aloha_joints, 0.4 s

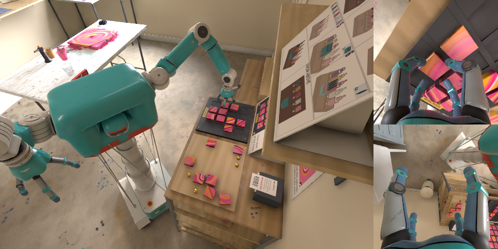R joints 99 69 -49 109 123 -115 -16, 342 -242 1268, 0 1 -100, 0 100 1, 126, tips 0 -73 123, 72 0 123, 0 72 123, -72 0 123. L joints 57 124 -114 104 -67 38 10, 136 674 897, 0 1 -100, 81 58 0, 52, tips 0 32 123, 33 0 123, 0 -33 123, -33 0 123. Torso joints 487. Base. Camera 775 -26 1781, -55 33 -76, 56 83 -4
[1.003, 2.168, -1.985, 1.812, -1.162, 0.665, 0.176, 0.41, 0.000, 0.032, 0.123, 0.033, 0.000, 0.123, 0.000, -0.033, 0.123, -0.033, 0.000, 0.123, 1.733, 1.200, -0.848, 1.910, 2.154, -2.009, -0.274, 1.00, 0.000, -0.073, 0.123, 0.072, 0.000, 0.123, 0.000, 0.072, 0.123, -0.072, 0.000, 0.123, 0.487, 0.000, 0.000, 0.000]

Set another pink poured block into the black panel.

[0.960, 2.171, -1.801, 2.008, -1.365, 0.734, 0.518, 0.42, 0.000, 0.033, 0.123, 0.032, 0.000, 0.123, 0.000, -0.034, 0.123, -0.034, 0.000, 0.123, 1.733, 1.200, -0.848, 1.910, 2.153, -2.009, -0.274, 1.00, 0.000, -0.073, 0.123, 0.072, 0.000, 0.123, 0.000, 0.072, 0.123, -0.072, 0.000, 0.123, 0.487, 0.000, 0.000, 0.000]
